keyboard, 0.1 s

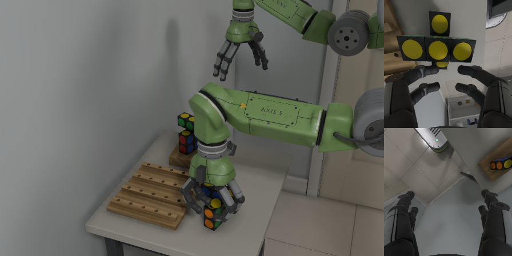R 132 552 1239, 0 100 0, -88 0 -48, 126, tips 18 -74 147, 18 74 147, -18 74 147, -18 -74 147. L 29 675 755, 0 99 -10, 82 -6 -57, 31, tips 19 24 131, 18 -24 130, -18 -23 131, -18 22 130. Base. Camera 1518, -1 52 86, 100 2 0

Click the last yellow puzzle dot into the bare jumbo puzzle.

L> f5 x1
